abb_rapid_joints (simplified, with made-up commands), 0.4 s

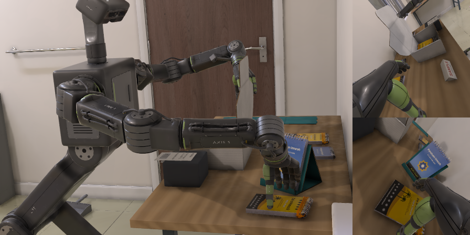R joints 80 36 -77 44 115 -80 -78, 602 -263 36, 0 0 -100, 15 99 0, 96, tips 15 -18 120, 21 111 121, 4 112 122, -13 113 119, -28 110 99. L joints 42 79 -25 82 124 -90 -67, 412 436 143, 5 -16 -99, -34 93 -17, 96, tips 15 18 120, 21 -111 121, 4 -112 122, -13 -112 118, -28 -110 98. Torso joints 323. Base. Camera 716 -1463 539, -28 93 -23, 96 27 -7
T_ROB_R: MoveAbsJ [80.1,35.5,-76.9,43.7,115.5,-79.7,-77.9], v10, fine, tool0;
T_ROB_R: g_MoveTo 96.0;
T_ROB_R: Set_thumb [14.8,-18.0,120.0];
T_ROB_R: Set_index [21.5,111.4,120.6];
T_ROB_R: Set_middle [3.7,112.0,122.2];
T_ROB_R: Set_ring [-12.8,112.5,118.7];
T_ROB_R: Set_little [-28.3,109.8,98.6];
T_ROB_L: MoveAbsJ [42.0,79.3,-25.2,81.7,123.6,-89.8,-67.4], v10, fine, tool0;
T_ROB_L: g_MoveTo 96.0;
T_ROB_L: Set_thumb [15.5,17.8,120.0];
T_ROB_L: Set_index [21.0,-111.3,120.7];
T_ROB_L: Set_middle [4.1,-111.9,122.2];
T_ROB_L: Set_ring [-12.5,-112.4,118.4];
T_ROB_L: Set_little [-28.2,-109.6,98.4];
Set_torso [323.5];
Set_base [0.0,0.0,0.0];

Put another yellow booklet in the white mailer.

T_ROB_R: MoveAbsJ [77.7,34.7,-76.4,42.3,114.8,-77.9,-79.6], v80, fine, tool0;
T_ROB_R: Set_thumb [15.0,-17.6,119.9];
T_ROB_R: Set_index [21.5,112.1,121.1];
T_ROB_R: Set_middle [3.7,112.5,122.0];
T_ROB_R: Set_ring [-12.8,113.1,118.2];
T_ROB_R: Set_little [-28.4,109.7,98.4];
T_ROB_L: Set_thumb [15.6,17.9,119.8];
T_ROB_L: Set_index [20.7,-112.0,120.1];
T_ROB_L: Set_middle [4.1,-112.0,121.7];
T_ROB_L: Set_ring [-12.4,-112.5,118.1];
T_ROB_L: Set_little [-28.2,-109.5,98.4];
